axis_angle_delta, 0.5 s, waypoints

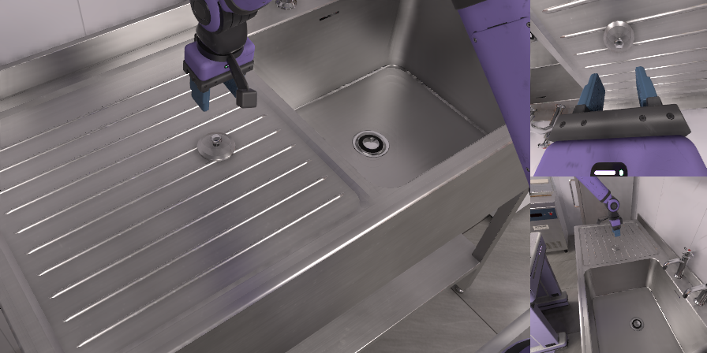R 880 -4 408, 14 0 -99, 0 100 0, 50. Camera 265 377 1061, 50 -40 -77, -58 -81 4

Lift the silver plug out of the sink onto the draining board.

done
